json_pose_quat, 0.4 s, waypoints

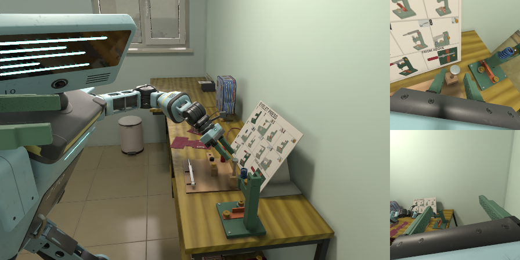R 332 -392 1318, 93 37 -7, 37 -93 2, 110. L 638 243 927, 66 -30 -69, -40 -91 0, 42. Base. Camera 512 -693 1431, -1 92 -40, 100 1 1
{"right": {"position": [0.332, -0.392, 1.318], "rotation": [0.119, -0.717, -0.145, -0.672], "gripper": 0.110}, "left": {"position": [0.638, 0.243, 0.927], "rotation": [0.083, 0.900, -0.189, 0.384], "gripper": 0.042}, "base": [0.000, 0.000, 0.000]}

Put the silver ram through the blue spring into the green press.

{"right": {"position": [0.332, -0.392, 1.317]}, "left": {"position": [0.661, 0.233, 0.903], "rotation": [0.082, 0.900, -0.188, 0.385]}}
